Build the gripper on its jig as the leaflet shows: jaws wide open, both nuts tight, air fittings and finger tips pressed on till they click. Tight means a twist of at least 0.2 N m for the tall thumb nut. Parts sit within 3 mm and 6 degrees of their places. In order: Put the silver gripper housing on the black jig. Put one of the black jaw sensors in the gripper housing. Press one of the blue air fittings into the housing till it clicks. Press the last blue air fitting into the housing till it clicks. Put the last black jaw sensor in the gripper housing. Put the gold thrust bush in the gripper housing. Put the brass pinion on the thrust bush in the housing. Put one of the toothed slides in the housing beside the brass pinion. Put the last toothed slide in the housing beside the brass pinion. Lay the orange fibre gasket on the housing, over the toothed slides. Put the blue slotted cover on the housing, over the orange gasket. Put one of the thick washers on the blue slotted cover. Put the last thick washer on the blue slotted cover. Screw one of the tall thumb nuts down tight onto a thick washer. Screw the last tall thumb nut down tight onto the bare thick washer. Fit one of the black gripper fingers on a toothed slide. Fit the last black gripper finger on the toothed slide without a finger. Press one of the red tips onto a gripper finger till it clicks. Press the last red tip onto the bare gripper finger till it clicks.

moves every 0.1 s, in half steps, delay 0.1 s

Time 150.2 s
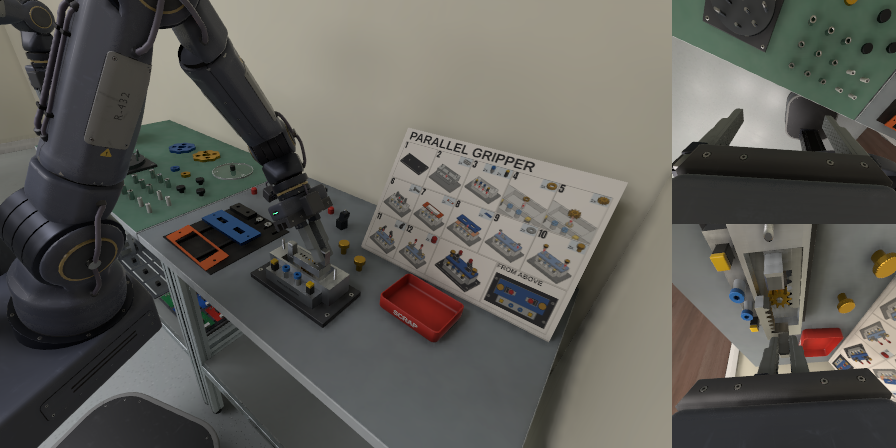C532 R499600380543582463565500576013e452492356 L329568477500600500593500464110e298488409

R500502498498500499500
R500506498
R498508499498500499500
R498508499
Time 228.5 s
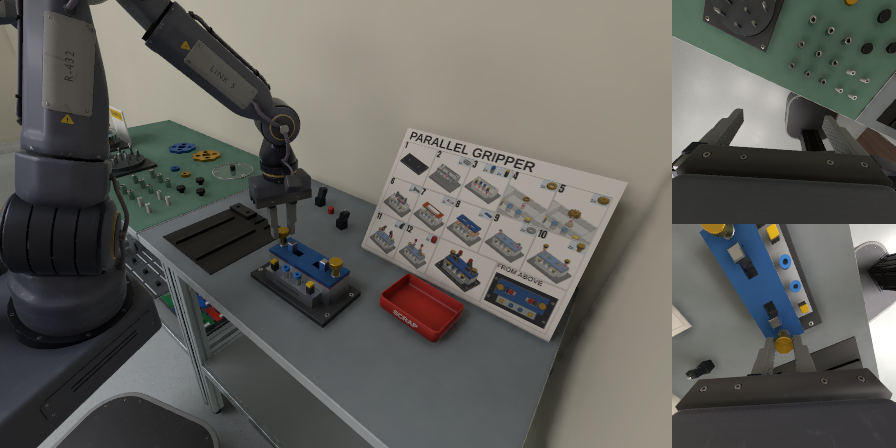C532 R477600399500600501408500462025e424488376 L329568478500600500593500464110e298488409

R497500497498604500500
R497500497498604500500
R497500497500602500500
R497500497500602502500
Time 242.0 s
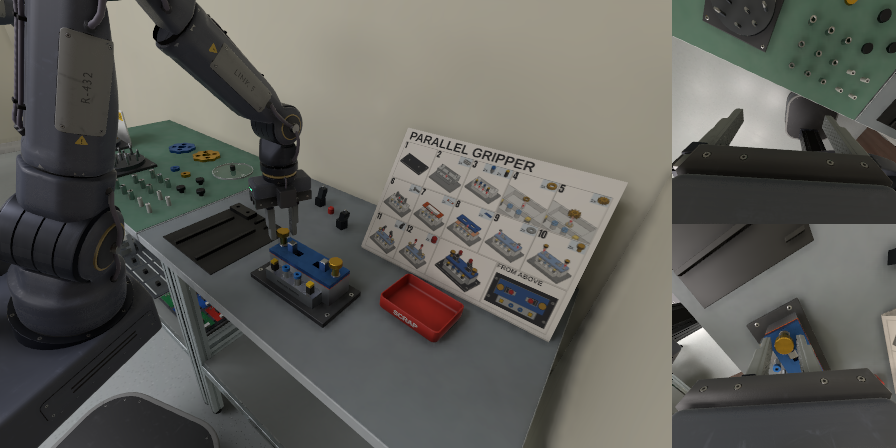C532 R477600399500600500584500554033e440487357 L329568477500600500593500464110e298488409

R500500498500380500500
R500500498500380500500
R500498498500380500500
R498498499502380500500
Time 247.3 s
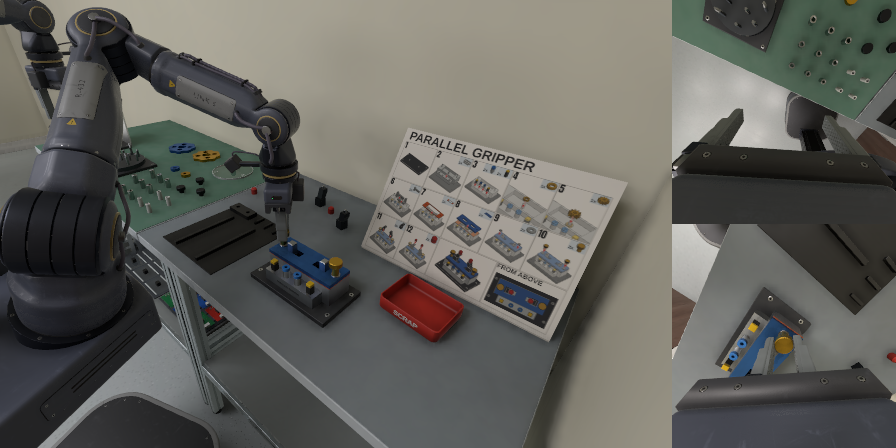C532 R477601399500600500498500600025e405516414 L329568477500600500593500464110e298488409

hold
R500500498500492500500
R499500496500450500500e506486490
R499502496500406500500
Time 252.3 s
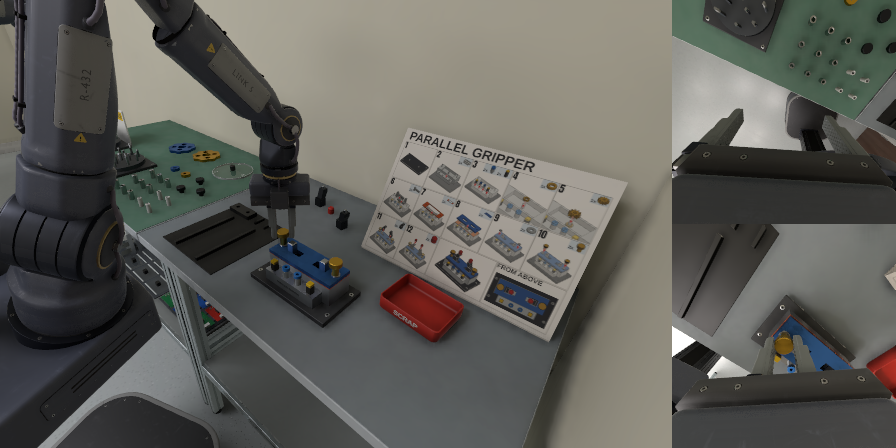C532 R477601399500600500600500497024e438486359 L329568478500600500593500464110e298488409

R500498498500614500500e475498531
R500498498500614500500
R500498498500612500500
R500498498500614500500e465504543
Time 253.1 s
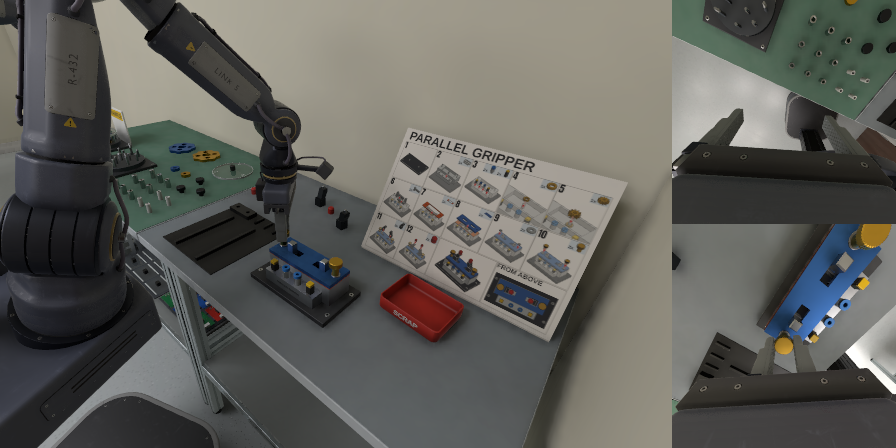C532 R477601399500600500488500401024e426488374 L329568477500600500593500464110e298488409

R500498498500614500500
R500498498500612500500
R500498498500612500500
R499498496500614500500
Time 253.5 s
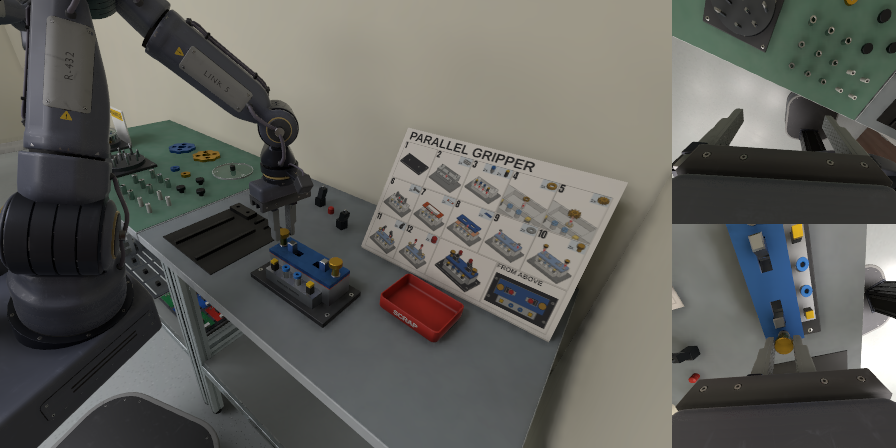C532 R477601399500600500418500443024e418492386 L329568478500600500593500464110e298488409

R499498496500612500500
R499496496500612500500
R500496498498612500500e470550561
R500496498498614500500
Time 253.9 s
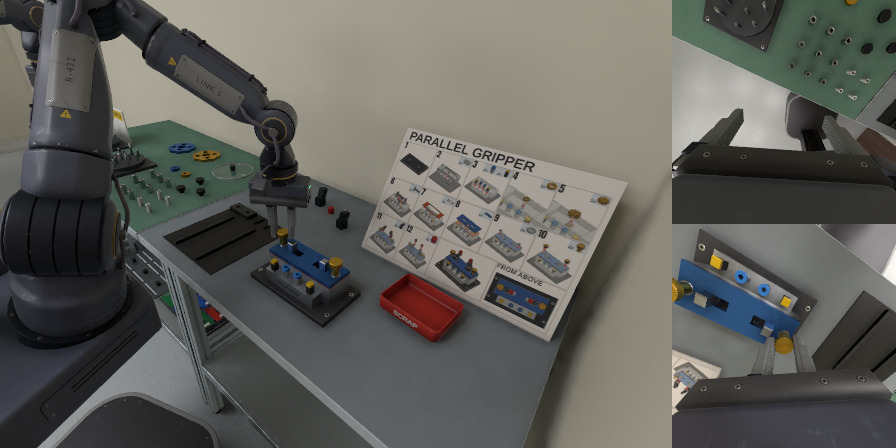C532 R477601399500600501403500522024e411499398 L329568478500600500593500464110e298488408

R500496498500612500500
R499496496500614500500
R499496496500616500500
R499496496500606500500e487550538
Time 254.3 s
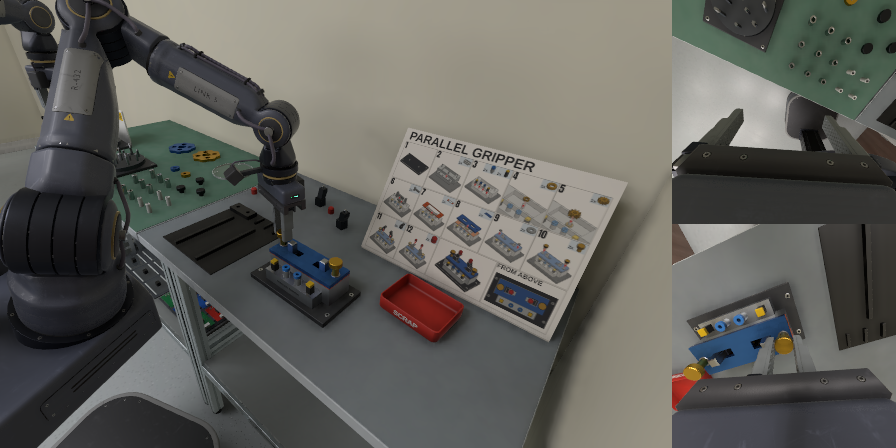C532 R477601399500600500452500588024e406510409 L329568478500600500593500464110e298488408

R500496498500568500500
R500496498500524500500
hold
hold
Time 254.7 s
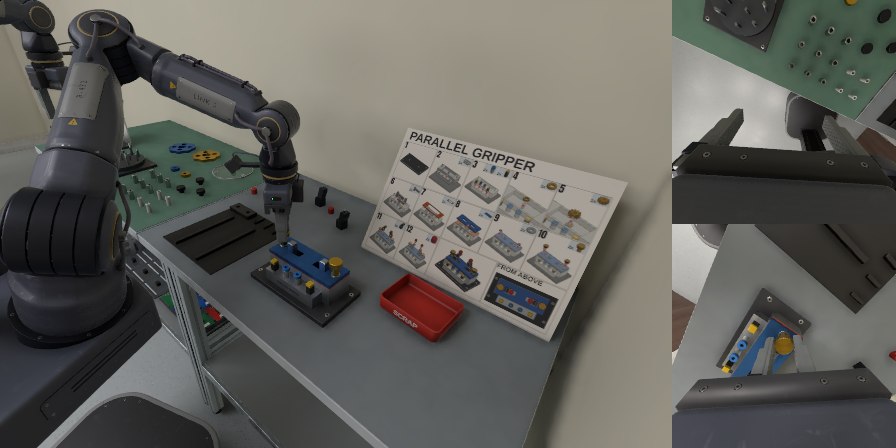C532 R477601399500600500501500600024e405517414 L329568477500600500593500464110e298488408

hold
hold
hold
R500494498
hold
hold
R500494498500500500510
R500494498500500500509
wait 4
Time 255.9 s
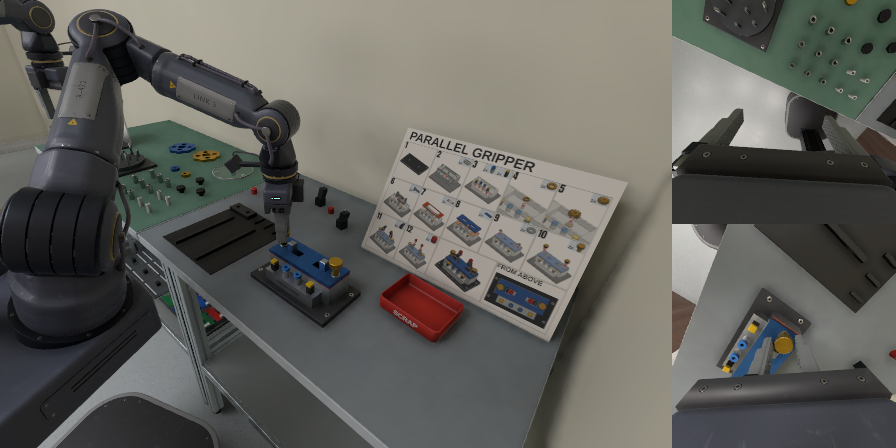C532 R477601399500600500501500600033e404517414 L329568477500600500593500464110e298488408

R500502498500474500500
R499502496500428500500
R499500496500394500500
R500500498500386500500
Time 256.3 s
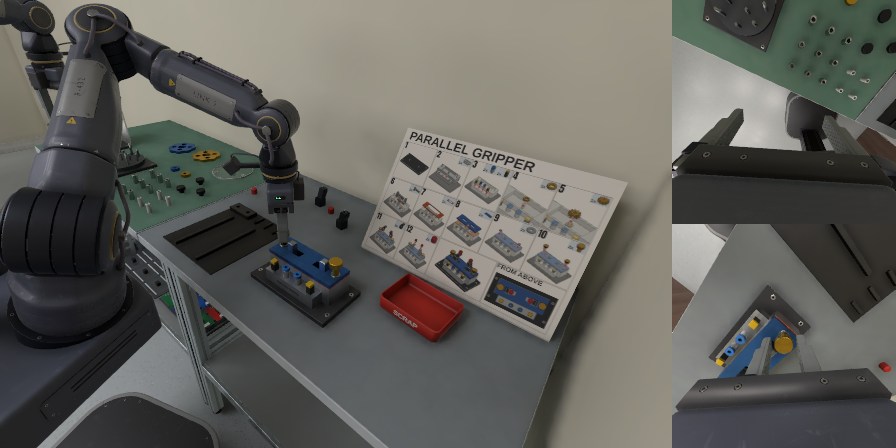C532 R477601399500600500477500597033e405514412 L329568478500600500593500464110e298488409

R500500498500384500500e517456459
R500498498500384500500
R500498498500382500500
R500498498500384500500
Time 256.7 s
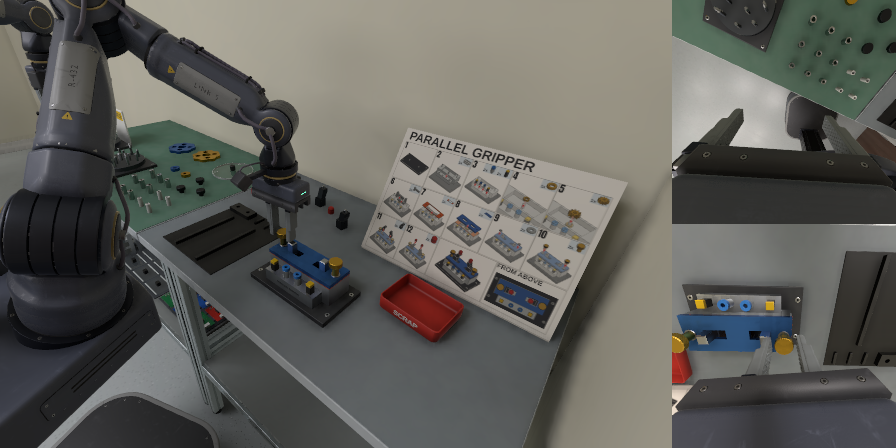C532 R477601399500600500412500548033e409504403 L329568478500600500593500464110e298488409

R500500498500384500500
R500498498500382500500
R500498498500384500500
R500498498500386500500
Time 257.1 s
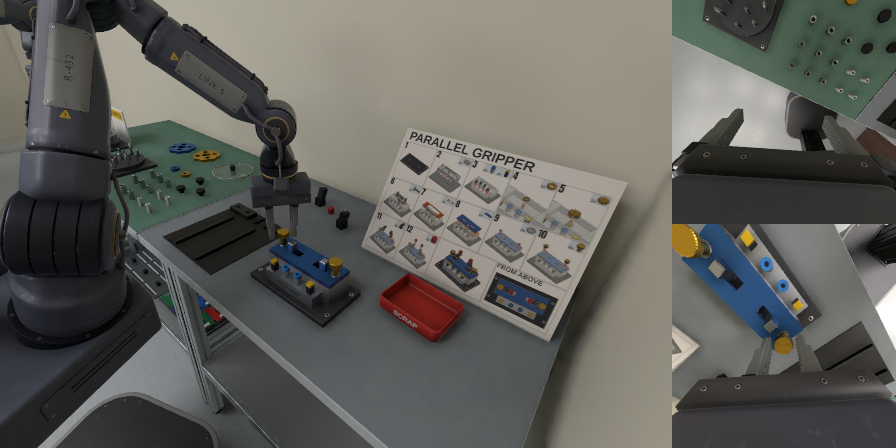C532 R477601399500600500407500464033e416494390 L329568477500600500593500464110e298488409

R500500498500386500500
R500500498500384500500e539480447
R500498498500410500467
R500498498500456500500
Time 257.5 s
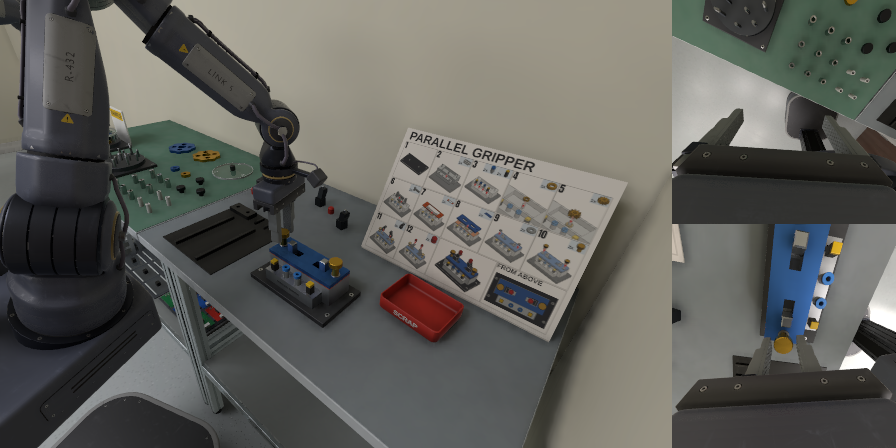C532 R477601399500600500465500406033e424489378 L329568477500600500593500464110e298488409

R500498498500488500500
hold
hold
hold
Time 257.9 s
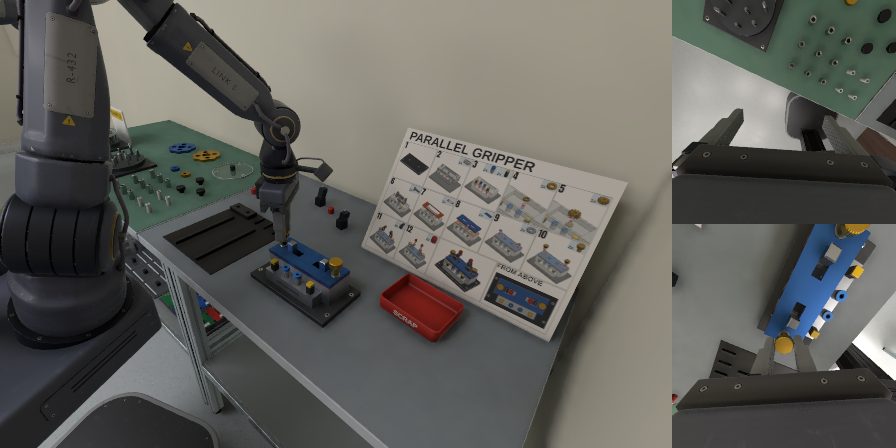C532 R477601399500600500484500401025e425488375 L329568478500600500593500464110e298488409

hold
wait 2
R500498498500546500500
R500500498500592500500
R500498498500610500500
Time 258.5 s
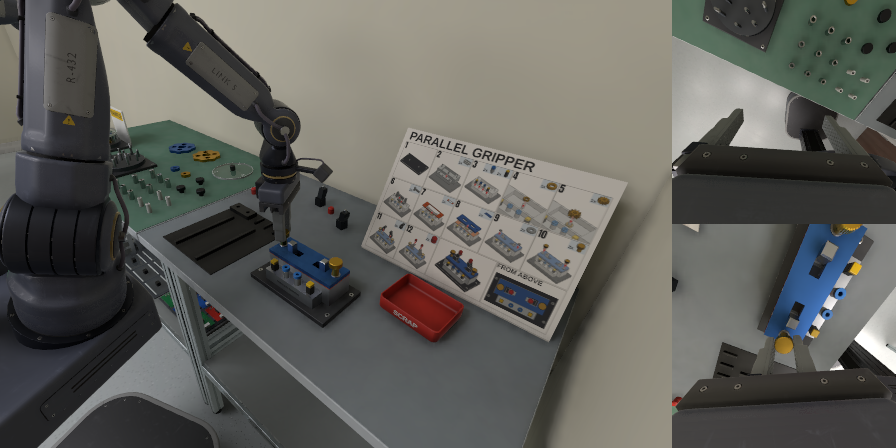C532 R477601399500600500472500404025e424488377 L329568477500600500593500464110e298488409

R500498498500610500500e461526561
R500498498500612500500
R500498498500610500500
R499498496500614500500
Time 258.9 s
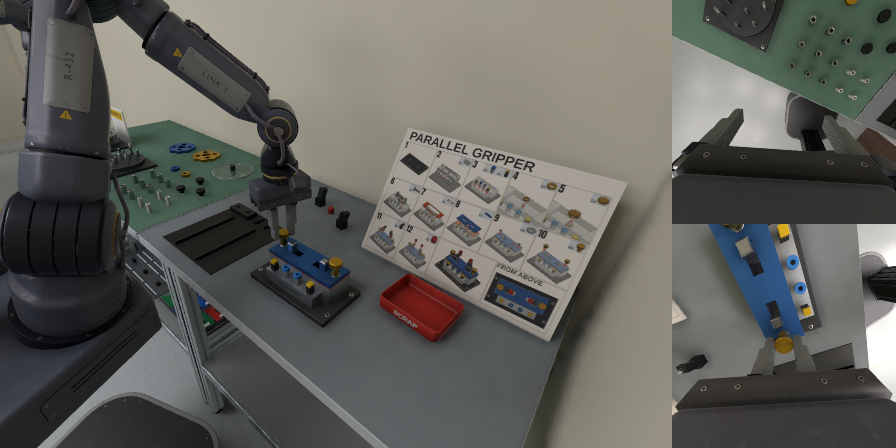C532 R477601399500600500411500454025e417493389 L329568478500600500593500464110e298488409

R499498496500612500500
R499498496498612500500
R499498496498610500500
R499498496498612500500e474554556
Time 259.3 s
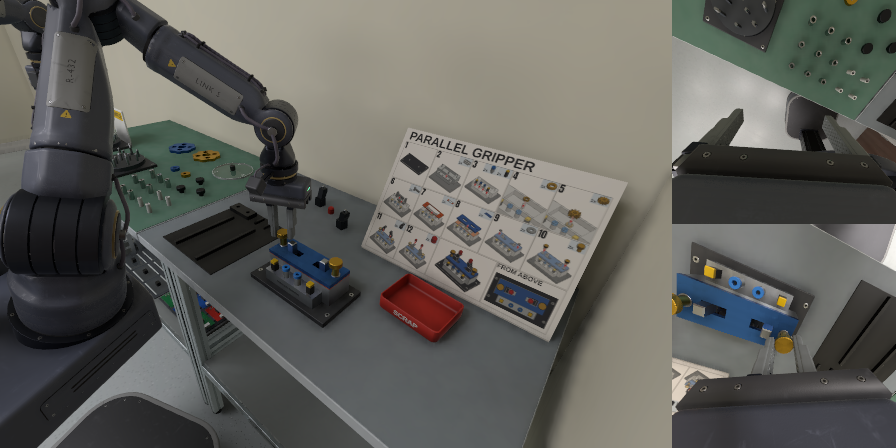C532 R477601399500600501406500534025e410501400 L329568478500600500593500464110e298488408

R500498498500604500500
R500498498500568500500
R500500498500526500500
hold
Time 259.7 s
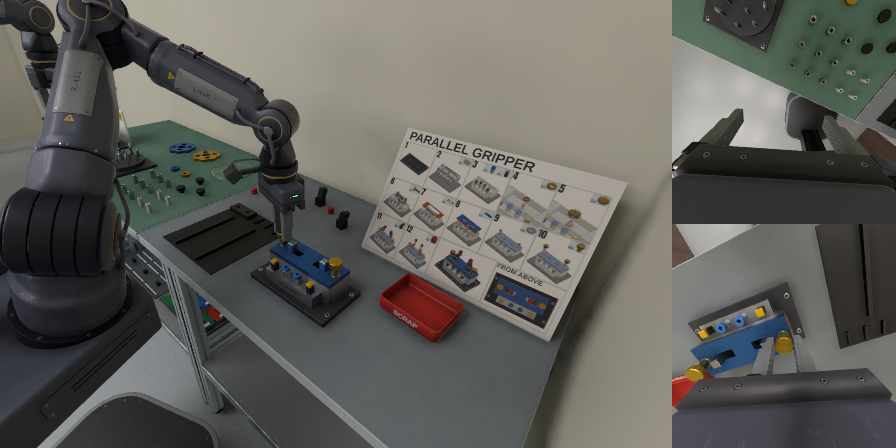C532 R477601399500600500447500585025e406510409 L329568478500600500593500464110e298488408

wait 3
R500502498
hold
R500504498
hold
hold
R500504498500518500500
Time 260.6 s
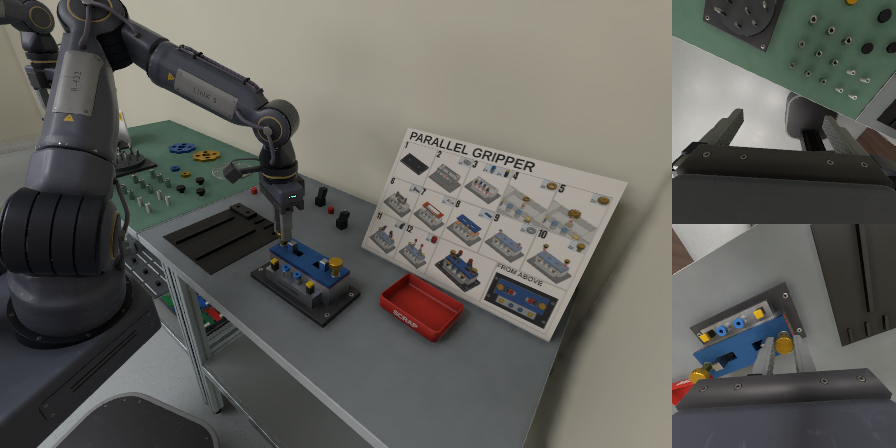C532 R477601399500600500449500586024e406510409 L329568477500600500593500464110e298488409

R500504498500532500500
R500504498500528500500
hold
hold
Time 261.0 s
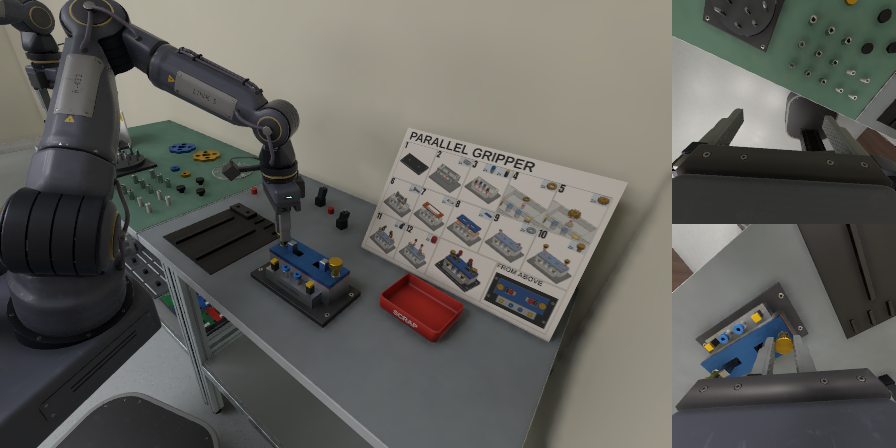C532 R477601399500600500463500593025e406512411 L329568478500600500593500464110e298488409

R500500498500500500500
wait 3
R500500498500500500510
R500500498500500500507
hold
hold
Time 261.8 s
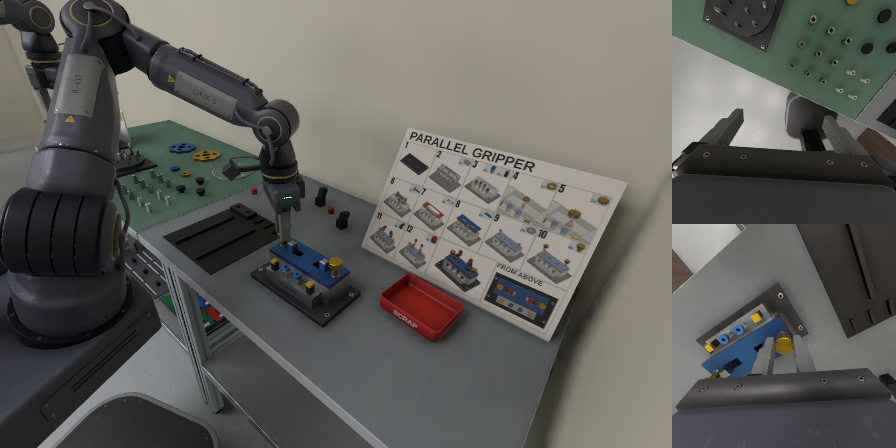C532 R477601399500600500463500593026e406512411 L329568478500600500593500464110e298488409

R501496498
R502470500500490500500
R502440501500474502500
R518438522500452502500
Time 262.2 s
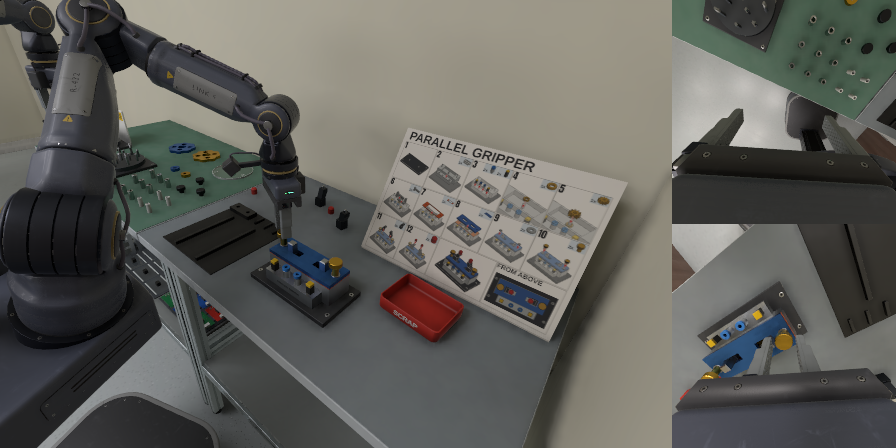C532 R477597399500600500458500591032e405511410 L329568478500600500593500464110e298488409

R539458548500434500500
R551488564500424500503
R554508571500418500500
R554522569502420500500e562512510
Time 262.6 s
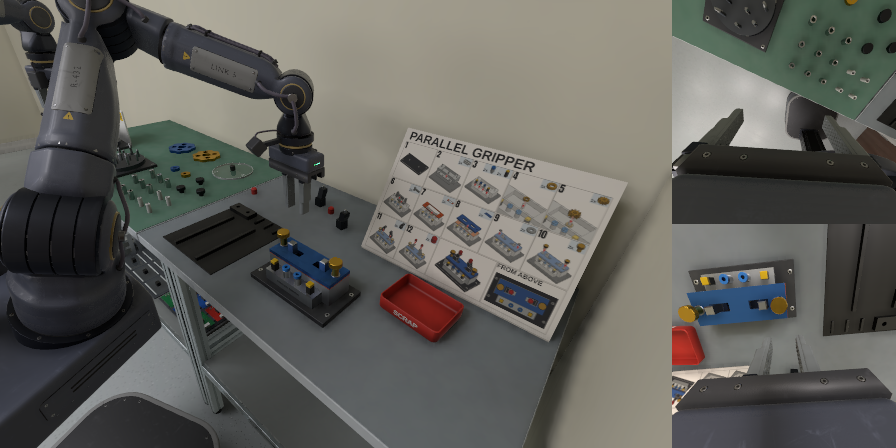C532 R485590410500600500420500560032e410506405 L329568478500600500593500464110e298488409

R553526565502422500500e563520513
R553530567502418500500e565524515
R552532568502420500500
R549532566502422500500
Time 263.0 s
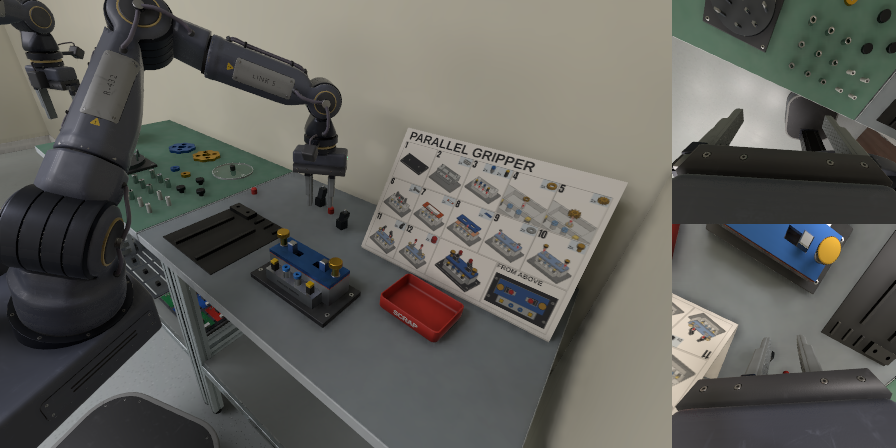C532 R496596424500600500400500505035e423509408 L329568478500600500593500464110e298488408

R551532566502420500500
R548530562502424500500
R545526557502432500500
R527516535502456500500
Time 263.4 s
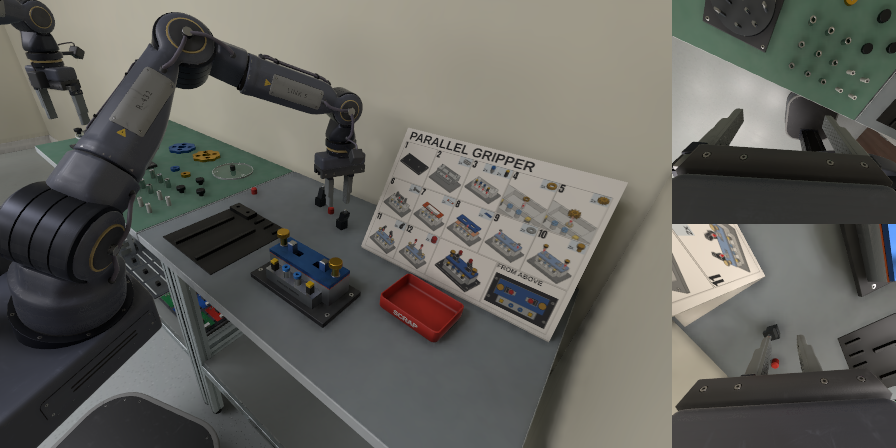C532 R507603438499600500413499451035e437517410 L329568478500600500593500464110e298488408

R509506512502482500500
hold
hold
hold
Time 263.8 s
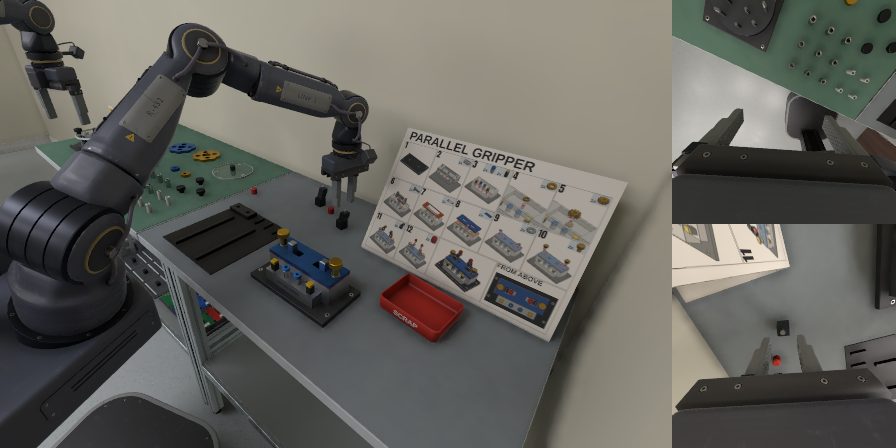C532 R509604442500600500421500439035e442521411 L329568477500600500593500464110e298488408

hold
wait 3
R498524500e499520513
R499550502
R499562502
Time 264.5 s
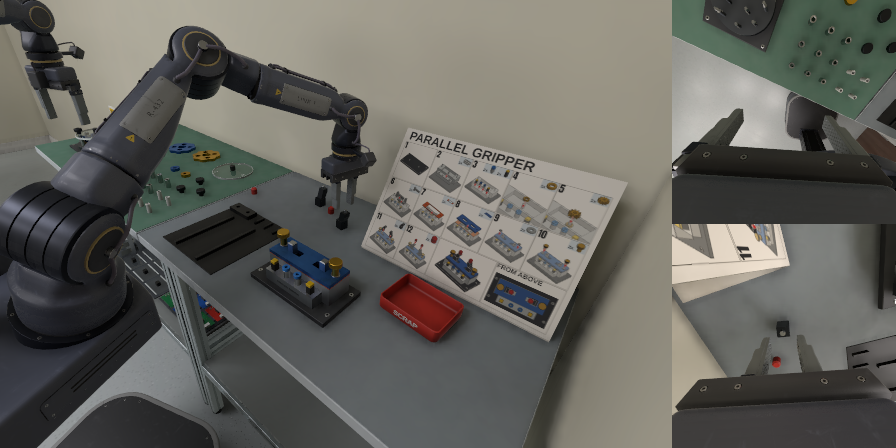C532 R509608442499600500420500440035e442522411 L329568477500600500593500464110e298488408

R500558500
R500548498
R500532498
R498514499
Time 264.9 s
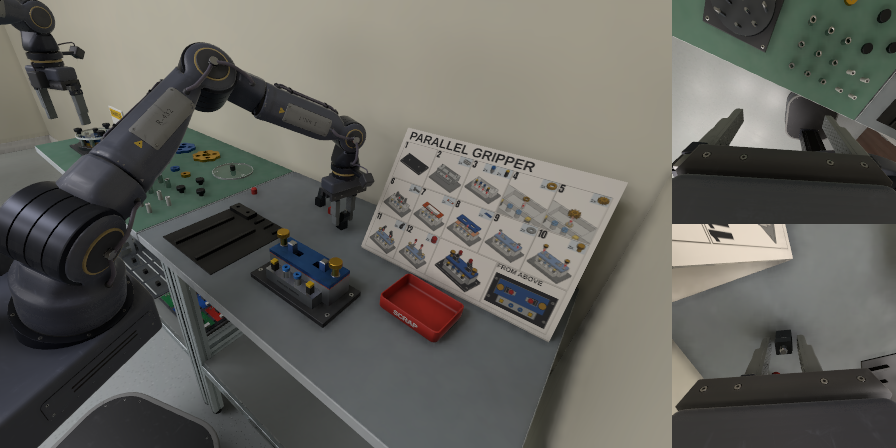C532 R509619442500600500420500440035e443528414 L329568477500600500593500464110e298488408

hold
R500498498
R500498498500500500465
hold
hold
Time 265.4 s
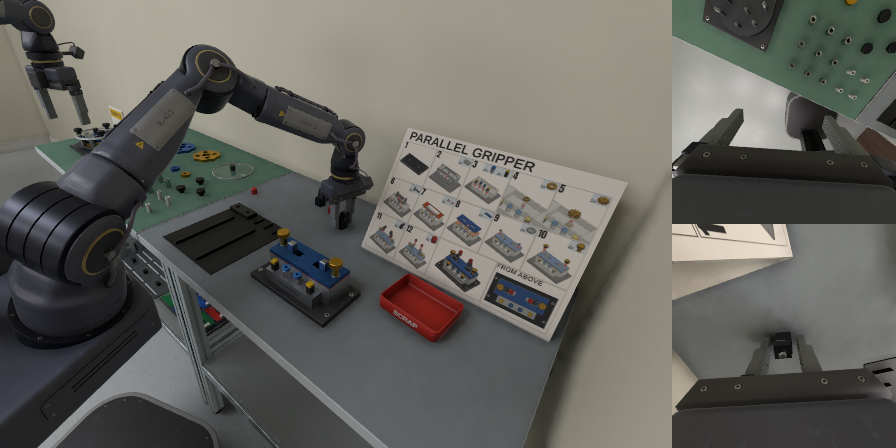C532 R509620442499600500420500440035e444529415 L329568477500600500593500464110e298488408

hold
hold
hold
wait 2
R492458485500496500500
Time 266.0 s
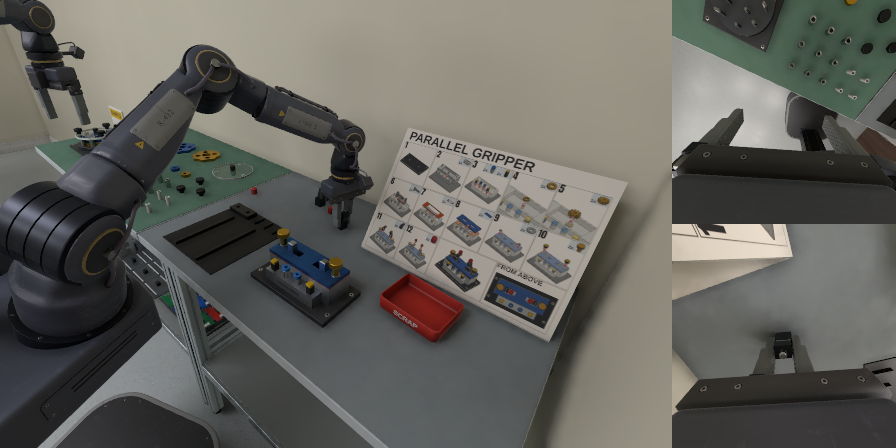C532 R509620442499600500420500440021e444529415 L329568477500600500593500464110e298488408

R484418469500492500500
R468404444500490500500
R456422422500490500500e451418459
R446434406500490500500
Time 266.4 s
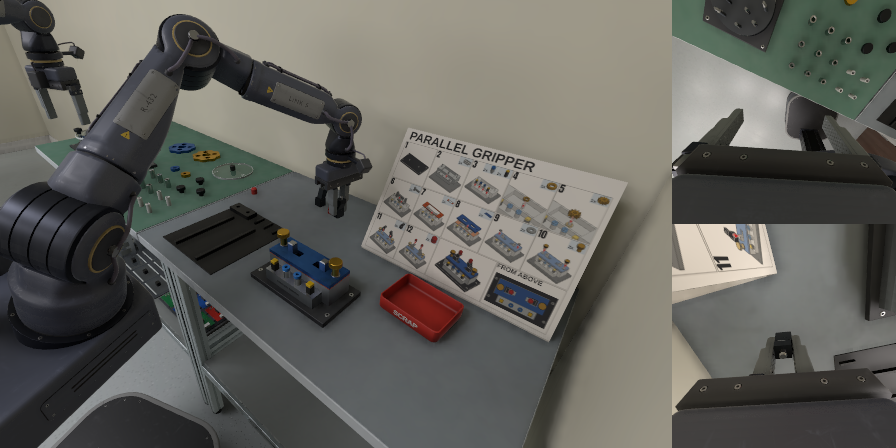C532 R505605434500600501424500435021e439518410 L329568477500600500593500464110e298488408

R443448401498490500500
R442454397498490500500
R443456394498490500500
R443466394499490502500e457444424
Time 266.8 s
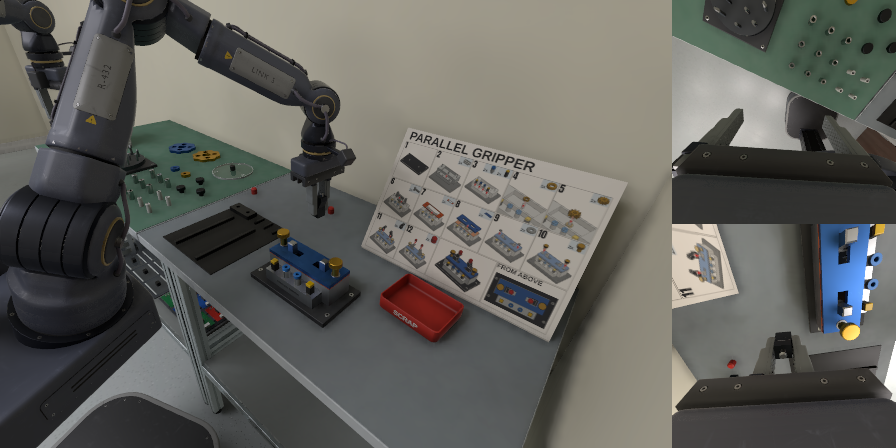C532 R493594413500600501429501430021e428500396 L329568477500600500593500464110e298488409

R445484400499490502500
R457516424498492500500
R475542455498494500500
R491534480
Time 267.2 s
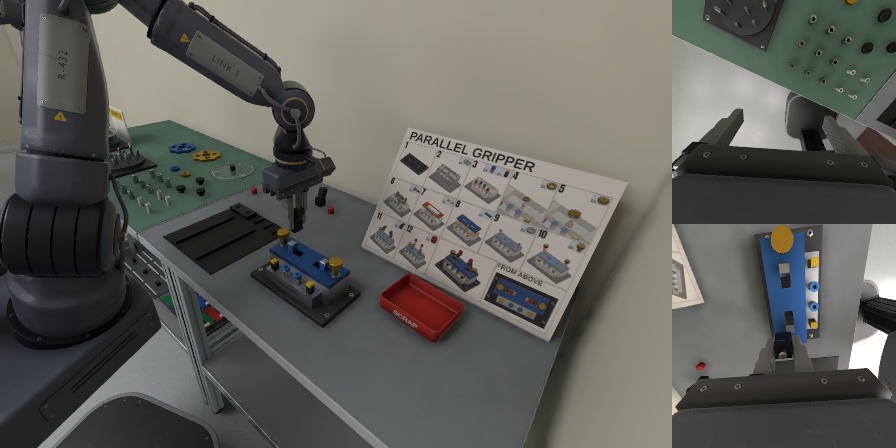C532 R483594396499600501433500425021e421490382 L329568477500600500593500464110e298488409

R498512492500498500500
hold
hold
R500500498
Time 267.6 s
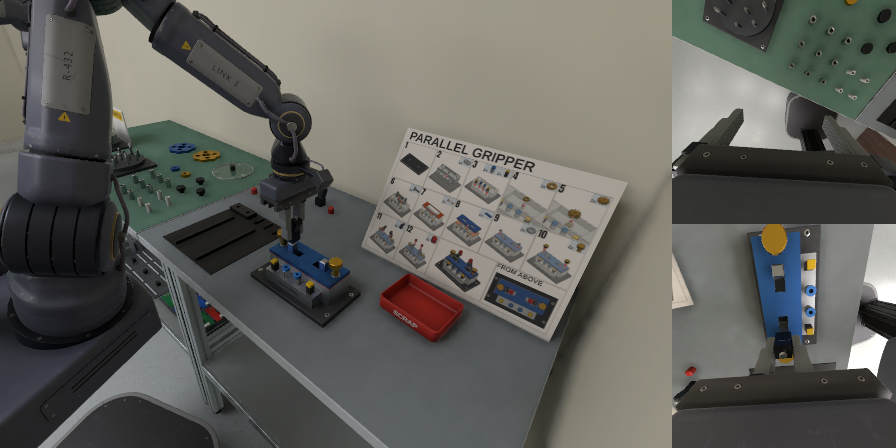C532 R482597394499600501435500424021e423490382 L329568477500600500593500464110e298488409

R500504498
R498506499
R498508499
R500508498
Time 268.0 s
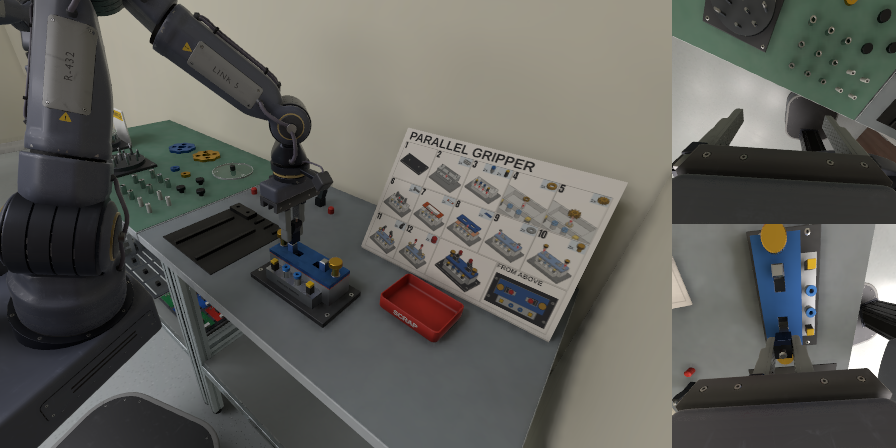C532 R482598394499600500435500424021e423490382 L329568477500600500593500464110e298488409

R500510498
R500510498
R500508498
R500508498
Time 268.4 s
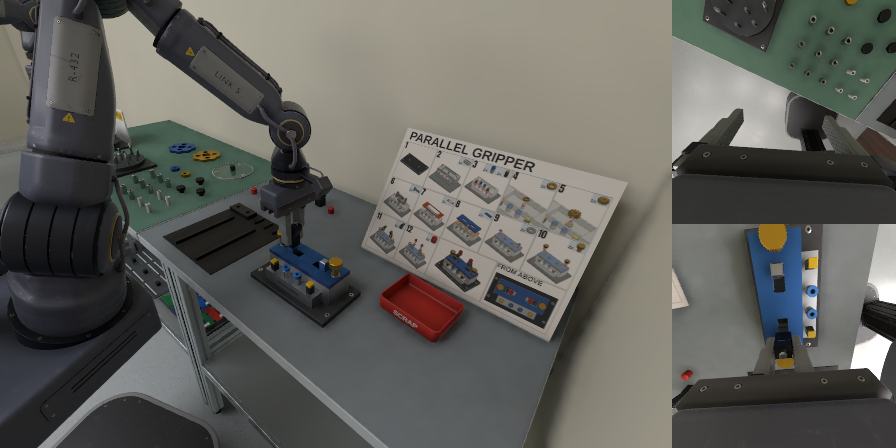C532 R482601394499600500434500424021e424491383 L329568477500600500593500464110e298488409

R500510498
R500510498
R500508498
R500508498
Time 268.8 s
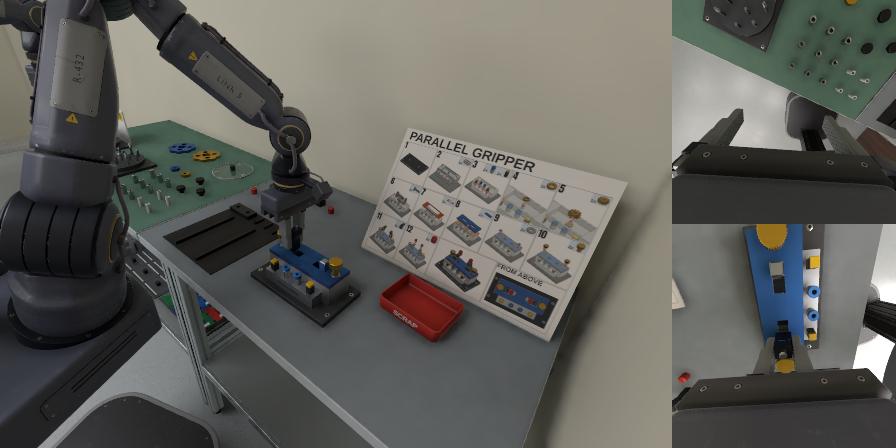C532 R482603394499600500434500424021e425492384 L329568477500600500593500464110e298488409

hold
hold
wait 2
R500500498502500500510
R500500498502500500507
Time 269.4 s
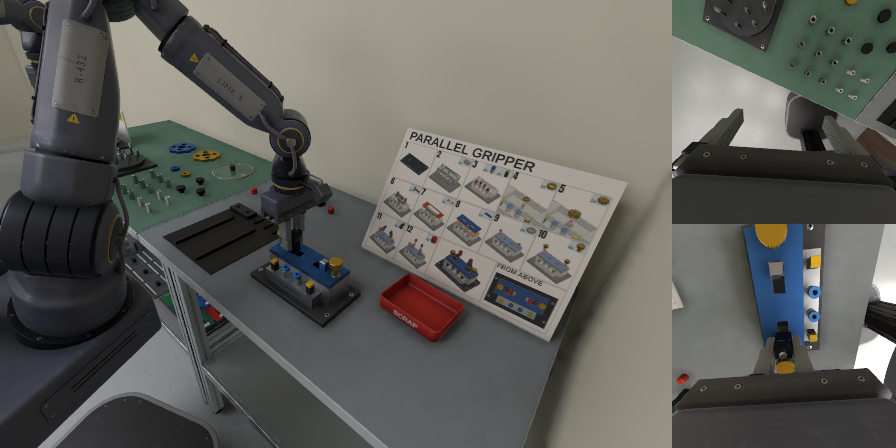C532 R482604394499600501434500424021e426492384 L329568477500600500593500464110e298488409

hold
hold
R500476498
R500434498
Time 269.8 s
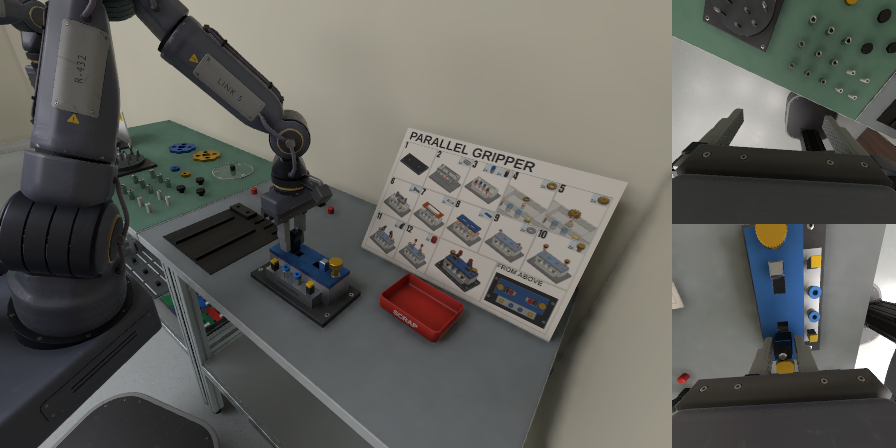C532 R482604394499600501434500424028e426492384 L329568478500600500593500464110e298488409

R500406510500488500500
R503404530498468500500
R509434564498450500506
R517474603500442500500e519516536
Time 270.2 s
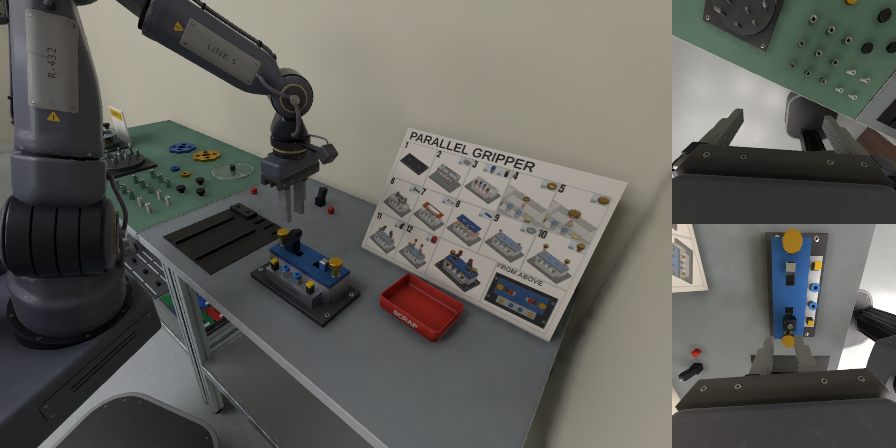C532 R483586399499600501446500416028e420488377 L329568477500600500593500464110e298488409

R520510623500440500500e533534568
R520528623500440500500e536544573
R518536617500440500500
R516536616502440500500
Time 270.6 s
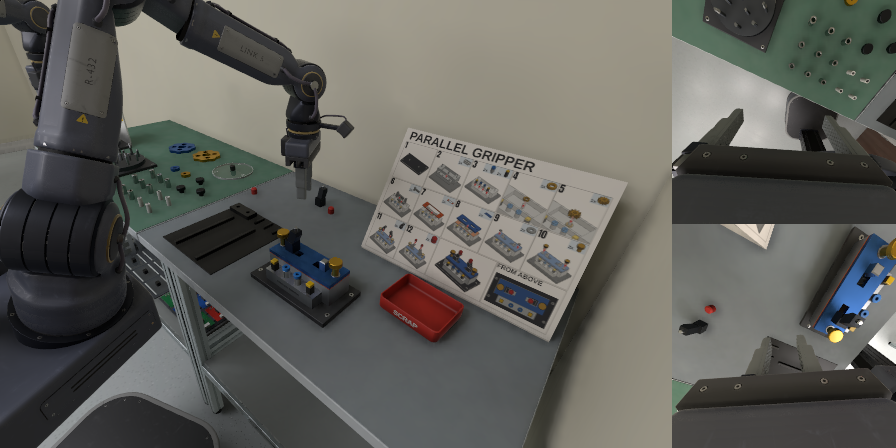C532 R487588424499600499487499401034e425493388 L329568478500600500593500464110e298488409

R516538616502438500500
R518538615502440500500
R517538613502440500500
R517538613504440499500
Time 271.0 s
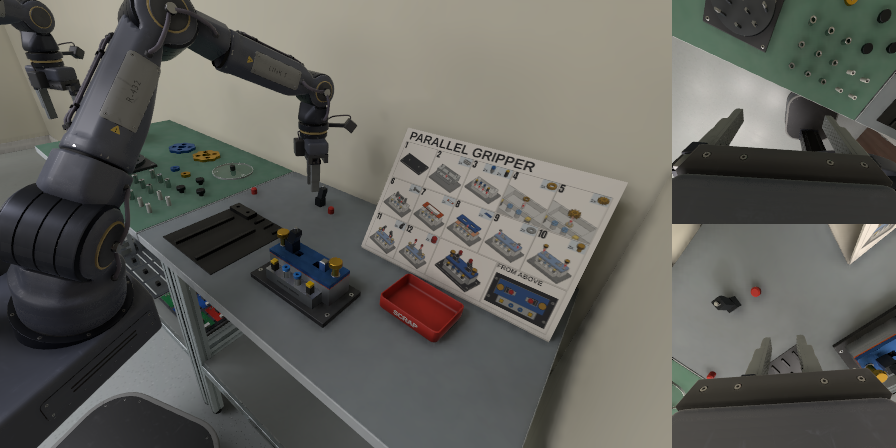C532 R490596448499600499530499405034e433506401 L329568478500600500593500464110e298488408

R516536609504444499500e539590556
R515530595502452500500
R510520566502466500500
R505510530502482500500
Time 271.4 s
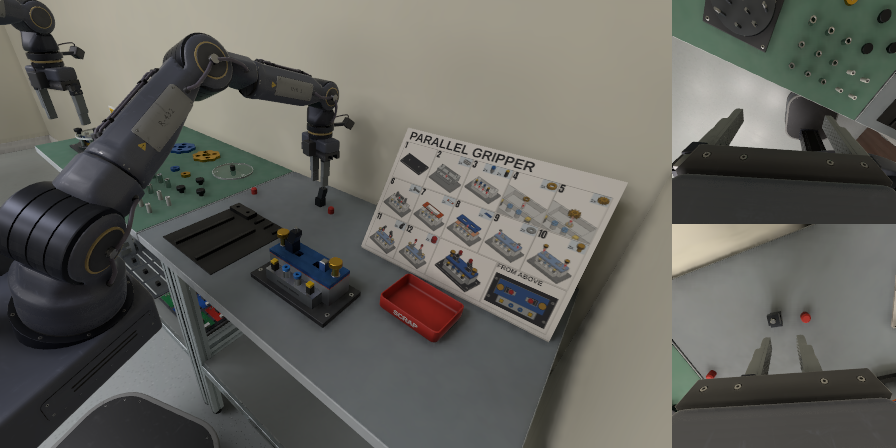C532 R494603470499600499563500422034e442523413 L329568478500600500593500464110e298488408

hold
R500498498
hold
R500512500
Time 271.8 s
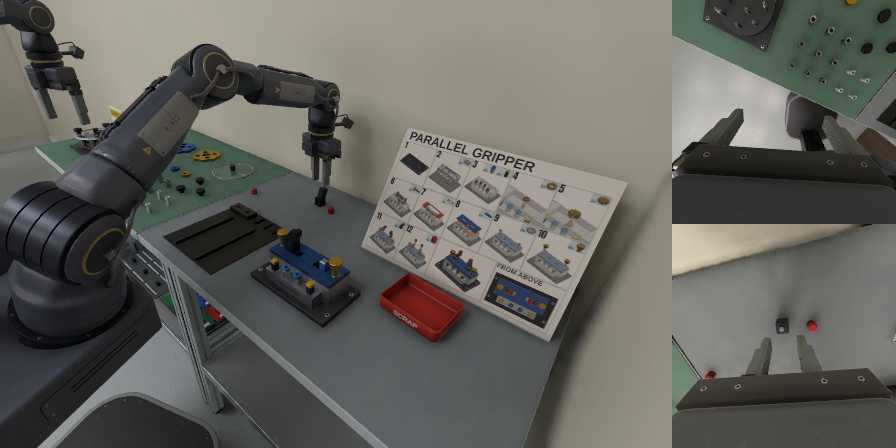C532 R494604472500600500567500425034e444528414 L329568477500600500593500464110e298488408

R500538502
R499556502
R500562500
R500552498
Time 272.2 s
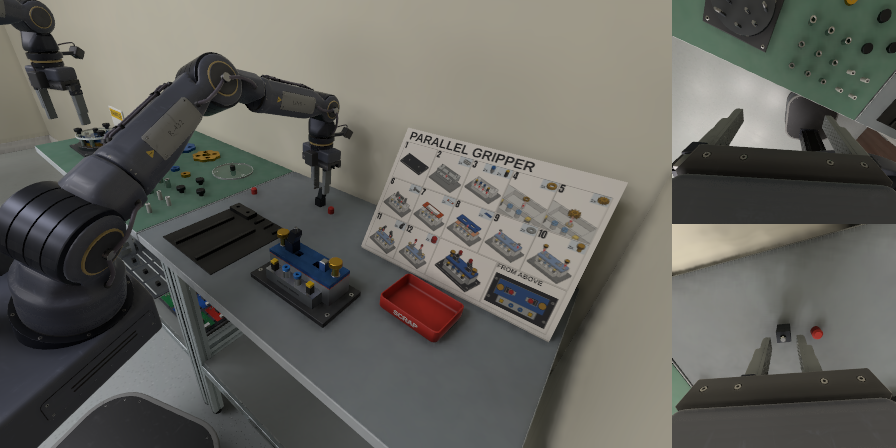C532 R494613472500600500566500425034e444531416 L329568478500600500593500464110e298488408

R499538496
R498522499
R500508498
hold
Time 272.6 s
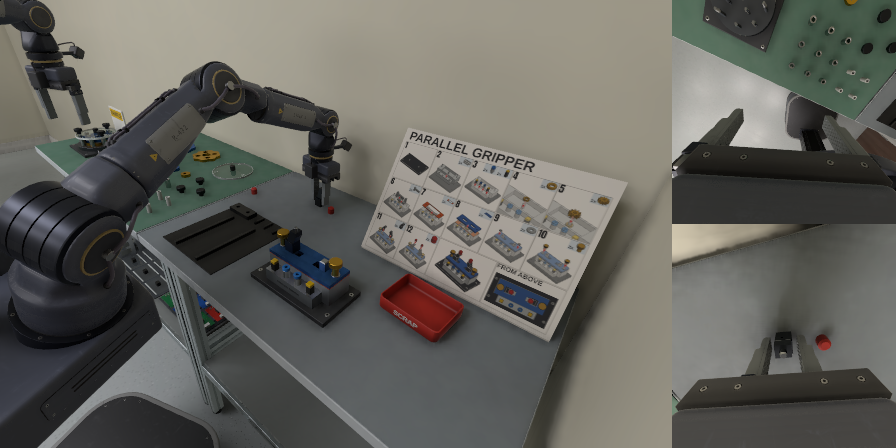C532 R494620472500600500566500425034e445535417 L329568477500600500593500464110e298488408

hold
R500498498500498500466
hold
hold
hold
